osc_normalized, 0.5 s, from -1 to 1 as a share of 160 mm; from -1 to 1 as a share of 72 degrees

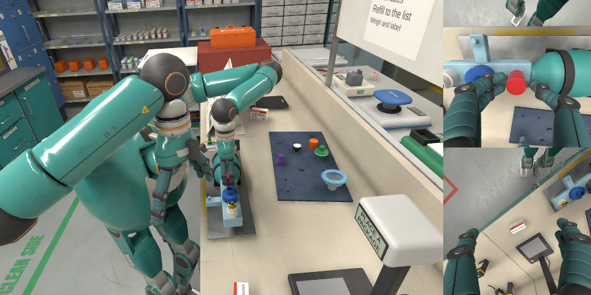R 384 -214 325, 0 0 -100, 0 100 0, 126, tips 0 -75 146, 12 74 147, -12 74 147. L 301 95 120, 3 0 -100, -52 85 -1, 39, tips 0 29 146, 12 -27 146, -12 -28 147. Base. Camera 671 -517 694, -45 71 -54, 86 51 -5

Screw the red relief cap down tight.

[0.000, 0.000, 0.000, 0.000, 0.000, 0.000, -1.00, 0.000, 0.000, 0.000, 0.000, 0.000, 0.000, 0.000, 0.000, 0.000, -0.007, -0.006, -0.002, 0.000, 0.000, 0.757, 0.38, 0.000, 0.000, 0.000, 0.000, 0.000, 0.000, 0.000, 0.000, 0.000, 0.000, 0.000, 0.000]
